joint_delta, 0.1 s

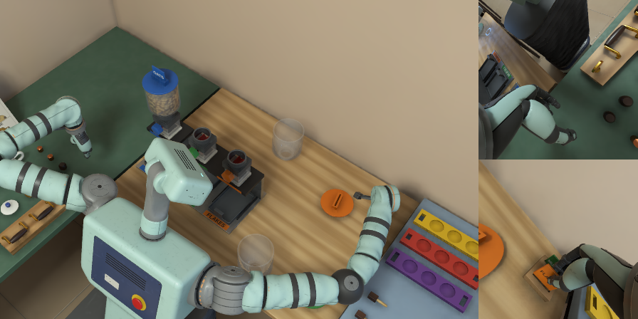R joints 74 70 -38 69 90 -72 33, 722 -417 61, 0 0 -100, 100 1 0, 0, tips 13 33 104, 18 45 105, 3 45 105. L joints 102 147 -86 131 142 -96 -61, 291 497 123, 6 54 -84, 4 84 54, 31, tips 13 -9 104, 12 -69 105, 5 -37 62. Torso joints 77. Base. Camera -247 -555 1478, 48 35 -80, 58 -81 -1

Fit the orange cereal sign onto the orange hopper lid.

R505500525489572482387499t501507498i500496498m500497499 L500500500500500500500501t500500500i500500500m500500499 B500500500
